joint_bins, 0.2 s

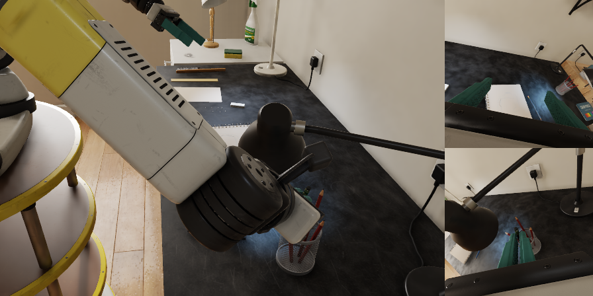R joints 43 39 9 88 54 56 79, 690 -363 250, 57 60 -57, 56 -78 -26, 7. L joints 33 18 -7 120 80 53 60, 594 315 309, 72 -47 -50, -41 -88 24, 110. Camera 486 -770 613, 16 83 -53, 99 -17 4

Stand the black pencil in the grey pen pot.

122 140 136 117 125 123 101 11 128 128 128 128 128 128 128 255
